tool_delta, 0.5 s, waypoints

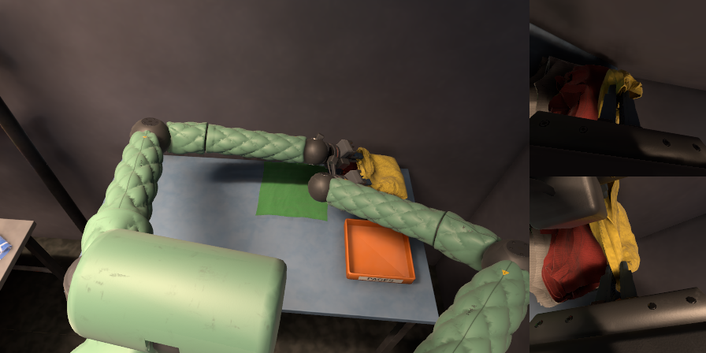R 323 974 763, 77 47 42, 53 -85 -4, 8. L 315 971 877, 81 49 32, 53 -85 -4, 7. Base. Camera 1097, -1 77 63, 100 1 0

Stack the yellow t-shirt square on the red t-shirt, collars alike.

R497467505491498495497 L497464507490499496499 B500500500
